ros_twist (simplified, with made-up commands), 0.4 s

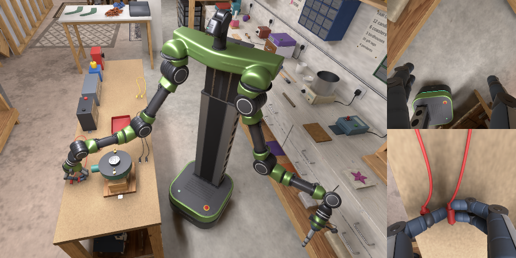R 682 -450 839, 1 9 -100, -76 64 5, 6, tips 0 -14 126, 12 7 129, -12 11 130. L 226 739 802, 8 6 -100, 99 -15 7, 126, tips 0 75 145, 12 -74 147, -12 -74 147. Base. Camera 956 424 1972, -62 -35 -70, -54 84 5

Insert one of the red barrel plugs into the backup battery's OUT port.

right_twist: {linear: {x: 0.001, y: -0.001, z: 0.029}, angular: {x: 0.00, y: 0.00, z: 0.00}}
right_gripper: {position: 0.000}
right_thumb: {thumb_x: 0.000, thumb_y: 0.000, thumb_z: 0.000}
right_index: {index_x: 0.000, index_y: 0.000, index_z: 0.000}
right_middle: {middle_x: 0.000, middle_y: 0.000, middle_z: 0.000}
left_twist: {linear: {x: 0.000, y: 0.000, z: 0.000}, angular: {x: 0.00, y: 0.00, z: 0.00}}
left_gripper: {position: 0.126}
left_thumb: {thumb_x: 0.000, thumb_y: 0.000, thumb_z: 0.000}
left_index: {index_x: 0.000, index_y: 0.000, index_z: 0.000}
left_middle: {middle_x: 0.000, middle_y: 0.000, middle_z: 0.000}
cmd_vel: {linear: {x: 0.000, y: 0.000}, angular: {z: 0.000}}
